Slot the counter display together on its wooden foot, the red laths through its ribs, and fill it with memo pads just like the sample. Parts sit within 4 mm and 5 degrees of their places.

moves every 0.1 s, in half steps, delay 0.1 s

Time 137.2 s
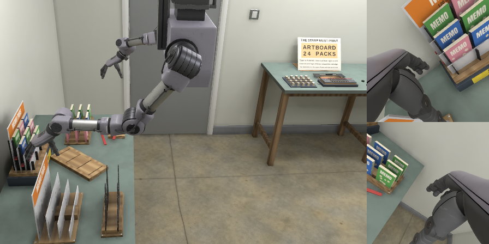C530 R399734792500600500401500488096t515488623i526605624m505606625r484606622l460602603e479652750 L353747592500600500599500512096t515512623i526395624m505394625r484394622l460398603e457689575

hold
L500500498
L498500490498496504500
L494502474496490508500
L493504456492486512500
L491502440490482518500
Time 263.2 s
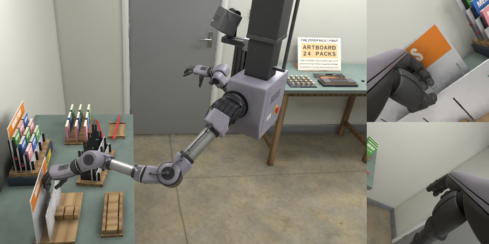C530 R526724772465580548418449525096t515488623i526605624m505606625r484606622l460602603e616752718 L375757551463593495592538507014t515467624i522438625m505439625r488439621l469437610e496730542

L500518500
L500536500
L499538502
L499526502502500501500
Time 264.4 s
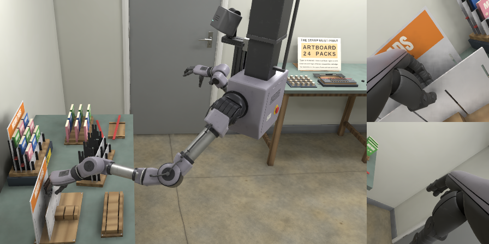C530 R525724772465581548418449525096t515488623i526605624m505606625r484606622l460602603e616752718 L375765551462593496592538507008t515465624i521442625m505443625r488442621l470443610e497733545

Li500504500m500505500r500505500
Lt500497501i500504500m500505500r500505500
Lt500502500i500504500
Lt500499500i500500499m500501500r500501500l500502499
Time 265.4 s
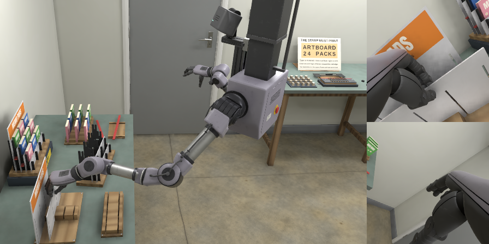C530 R525724772465580548418449525096t515488623i526605624m505606625r484606622l460602603e616752718 L375765551462593496592538507000t515462624i521447625m505448625r489447622l471449609e497733545

Li500504499
hold
L500498500
L500492500501500498500
L498482499500500494500
L494464498502498484500
L492448499503498473500i500506498m500505498r500503499l500499500
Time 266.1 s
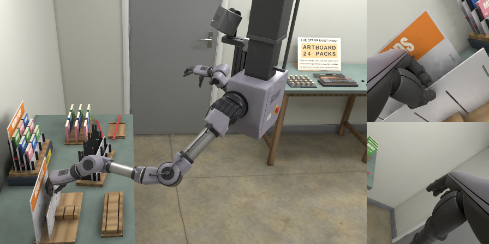C530 R526724772465581548418449525096t515488623i526605624m505606625r484606622l460602603e616752718 L375763551466594496594534507000t515462624i521447625m505448626r489447622l471450609e496732545

L492452499504500470500
L496462501503502473500
L500478500502500484500
hold
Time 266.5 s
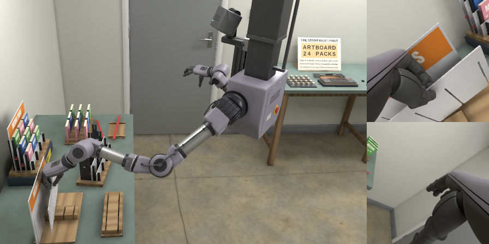C530 R525724772465580548418449525096t515488623i526605624m505606625r484606622l460602603e616752718 L374753551485599499599515508000t515462624i521447625m505449626r489449621l471449609e487724549

hold
hold
hold
hold
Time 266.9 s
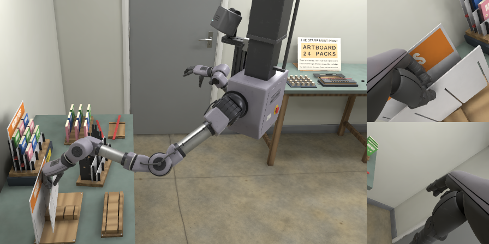C530 R526724772465581548418449525096t515488623i526605624m505606625r484606622l460602603e616752718 L374753551486599499599514508000t515462624i521447625m505449626r489449621l471449609e486723550

hold
hold
hold
hold
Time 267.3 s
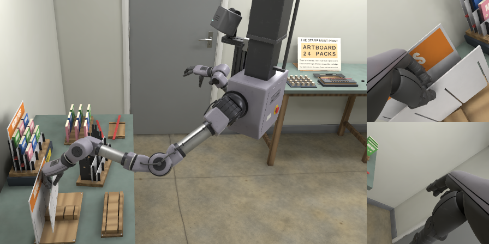C530 R526724772465581548418449525096t515488623i526605624m505606625r484606622l460602603e616752718 L374753551486599499599514508000t515462624i521447625m505449626r489449621l471449609e486723550

hold
hold
hold
L507486517500502500500
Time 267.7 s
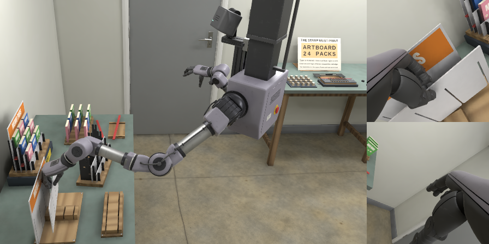C530 R526724772465581548418449525096t515488623i526605624m505606625r484606622l460602603e616752718 L374753551486599499599514508000t515462624i521447625m505449626r489449621l471449609e486723550

L512470538
L519446560499502497500
L523428578499504497500
L523414585499506497500
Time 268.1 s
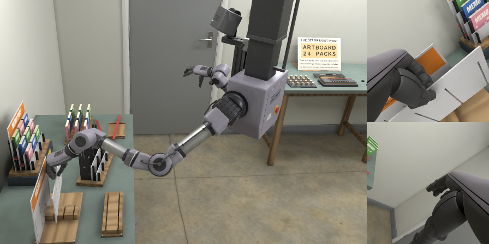C530 R526724772465581548418449525096t515488623i526605624m505606625r484606622l460602603e616752718 L378745560487599498599513507000t515462624i521447625m505449626r489450621l471449609e486724550

L523408585499506497500
L519404583499506497500
L517400584501506498500
L516402586501508498500
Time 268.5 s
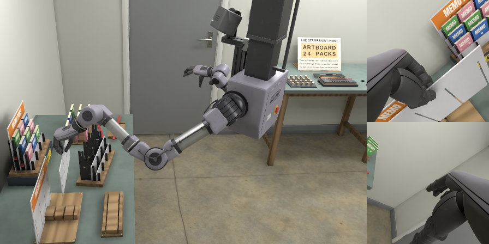C530 R526724772466580548418449525096t515488623i526605624m505606625r484606622l460602603e616752718 L382725578487599498599513502000t515462624i521447625m505449626r489450621l471449609e481724561

L516408588499508497500
L520418594498508499500
L525430604498510499500
L531458611498510499500
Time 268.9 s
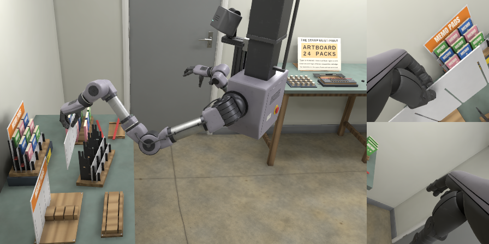C530 R525724772466580548418449525096t515488623i526605624m505606625r484606622l460602603e616752718 L386706598487599498599513496000t515462624i521447625m505449626r489450621l471449609e474718581

L536486615500512500500
L542518610500510500500
L544542603500510500500
L544564598500510500500
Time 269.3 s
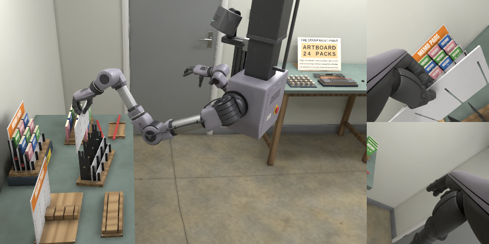C530 R525724772466580548418449525096t515488623i526605624m505606625r484606622l460602603e616752718 L395705622487599499599513489000t515462624i521447625m505449626r489450621l471449609e477718601

L541574589500508500500
L527574569500504500500
L509568548500504500500
L493552527
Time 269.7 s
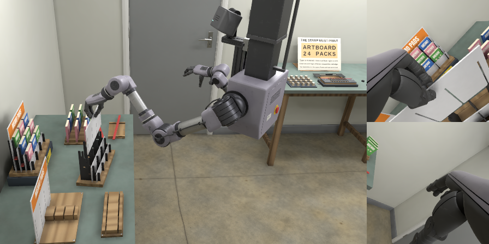C530 R526724772466581548418449525096t515488623i526605624m505606625r484606622l460602603e616752718 L402721639487599499598513484000t515462624i521447625m505449626r489450621l471449609e488728614

L486528510
L489512500
hold
hold
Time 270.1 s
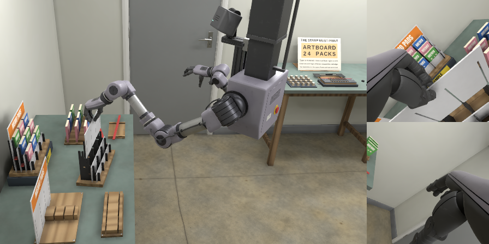C530 R525724772465581548418449525096t515488623i526605624m505606625r484606622l460602603e616752718 L400727642487599500598513483000t515462624i521447625m505449626r489450621l471449609e490730614

hold
hold
hold
L496504501
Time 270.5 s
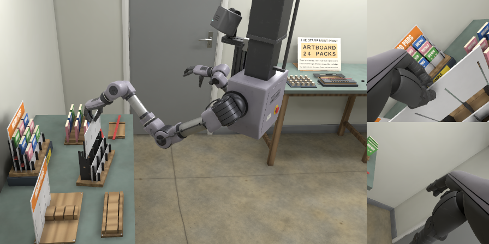C530 R526724772465581548418449525096t515488623i526605624m505606625r484606622l460602603e616752718 L400727642487599500598513483000t515462624i521447625m505449626r489450621l471449609e490730614

L494508500
L494512500
L496518501
L498518499
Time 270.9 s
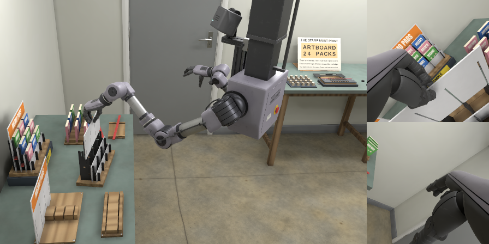C530 R525724772465581548418449525096t515488623i526605624m505606625r484606622l460602603e616752718 L399729642487599500598513483000t515462624i521447625m505449626r489450621l471449609e490730614

L500512500
L500506500
Lt500490497i500506498m500503499l500499500
hold
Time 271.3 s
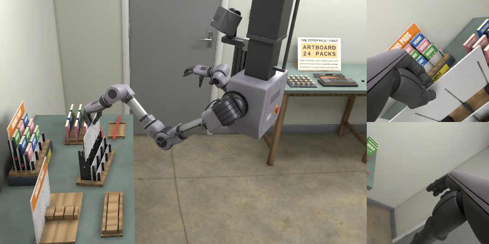C530 R525724772465581548418449525096t515488623i526605624m505606625r484606622l460602603e616752718 L399731642487599500598513483000t515462624i521447625m505449626r489450621l471449609e491732613

hold
L500514500
L500530500
L500546500
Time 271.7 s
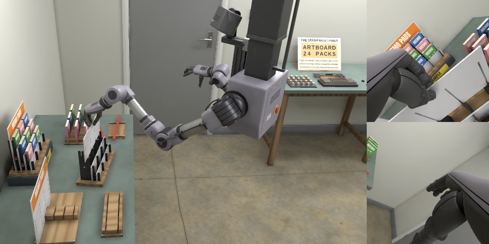C530 R525724772465580548418449525096t515488623i526605624m505606625r484606622l460602603e616752718 L398733642487599500598513483000t515462624i521448625m505449626r489450621l471448609e491732613

L500554500
L500558500
L500556500
L500548500
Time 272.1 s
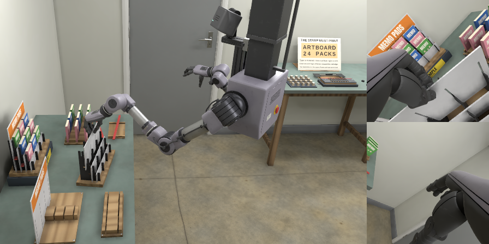C530 R526724772465581548418449525096t515488623i526605624m505606625r484606622l460602603e616752718 L398745642487599500598513483000t515462624i521448625m505449626r489450621l471448609e495737611

L500540500
L500530500
L501524498
L500518500
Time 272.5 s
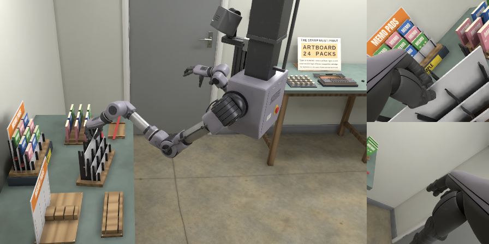C530 R526724772465581548418449525096t515488623i526605624m505606625r484606622l460602603e616752718 L399753642487599500598513483000t515462624i521448625m505449626r489450621l471448609e498740609

L498512499
L498506499
hold
hold
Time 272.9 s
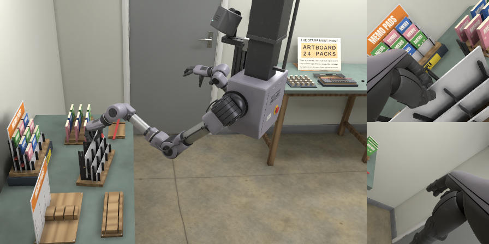C530 R526724772465581548418449525096t515488623i526605624m505606625r484606622l460602603e616752718 L398756642487599500598513483000t515462624i521448625m505449626r489450621l471448609e498741609

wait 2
L500504500
L500512500
L502520501499500502500
L502524501
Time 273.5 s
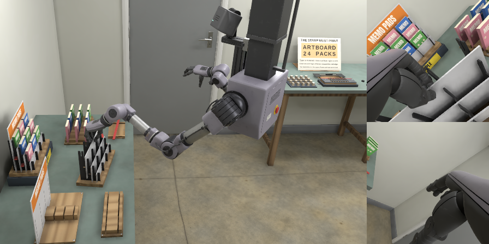C530 R525724772465581548418449525096t515488623i526605624m505606625r484606622l460602603e616752718 L398757642487599500598513483000t515462624i521448625m505449626r489450621l471448609e499741608

L502522501
L500514500
Li499507497m500503498l500499500
L500502500
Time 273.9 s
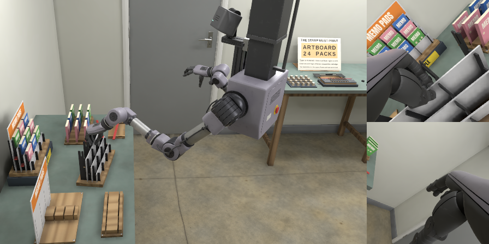C530 R526724772465581548418449525096t515488623i526605624m505606625r484606622l460602603e616752718 L399761642486599499598514483000t515462624i521448625m505449626r489450621l471448609e500742608

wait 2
Lt500493498i500505498m500502499
L500498500t500497499i500502499m500501499
Lt500501500i500499500m500499500r500499500
Ll500499500
L500496500t500501500i500499500m500499500r500498500l500498500
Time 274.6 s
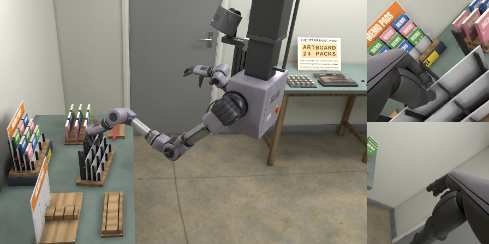C530 R526724772465581548418449525096t515488623i526605624m505606625r484606622l460602603e616752718 L399762642486599499598514483001t515463624i521446625m505448626r489449621l471447609e500743608

Lt500501500i500499500m500499500
Lt500503500i500497500m500497500r500497500l499497500
Lt500505500i501494500m500492500r499492500l499493500
Lm500492500r499491500
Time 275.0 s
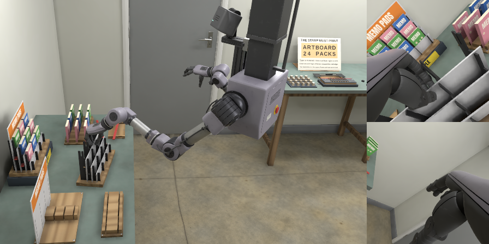C530 R525724772465580548418449525096t515488623i526605624m505606625r484606622l460602603e616752718 L399761642486599499598514483006t515465624i521444625m505446626r489446621l470444609e500742608

Lt500502500i500496500l499495500
hold
L499498502t500499500i500498501
L500492500
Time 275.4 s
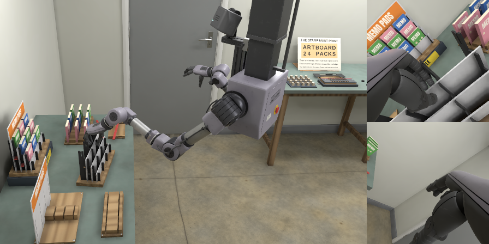C530 R526724772465581548418449525096t515488623i526605624m505606625r484606622l460602603e616752718 L399761642486599499598514483015t515468624i522439625m505439626r488438621l469438609e500742608

L502486501i500499500
L504476499
L509470499
L515470499
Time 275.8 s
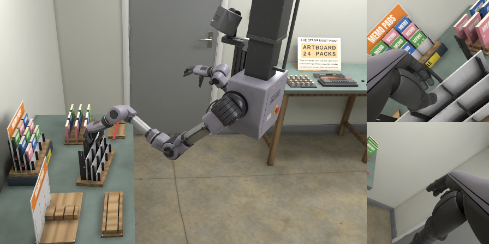C530 R526724772465581548418449525096t515488623i526605624m505606625r484606622l460602603e616752718 L399757642486599500598514483014t515468624i522438625m505439626r488438621l469438609e500742608

L522470497
L526466488503498499500
L521462476503496499500
L514460460503494499500
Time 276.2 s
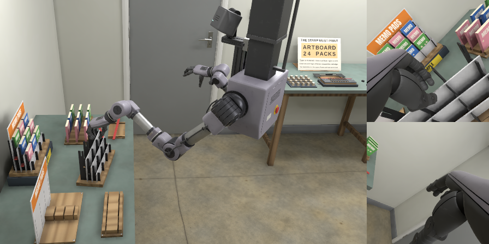C530 R526724772465581548418449525096t515488623i526605624m505606625r484606622l460602603e616752718 L404750640486599501598514484014t515468624i522438625m505439626r488438621l469438609e501743608

L505458444503494499500
L493454423503492499500
L483452405503492499500
L470454392503492499500
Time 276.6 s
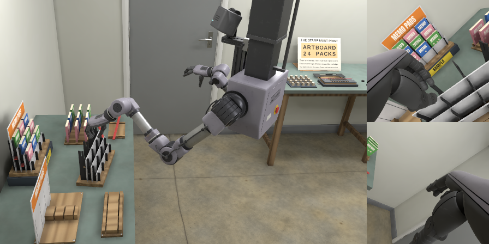C530 R526724772465581548418449525096t515488623i526605624m505606625r484606622l460602603e616752718 L404740626486599502598514490014t515468624i522438625m505439626r488438621l469438609e497743599

L464460385501492498500
L458466383501492498500
L454470384502494501500
L450474383502494501500
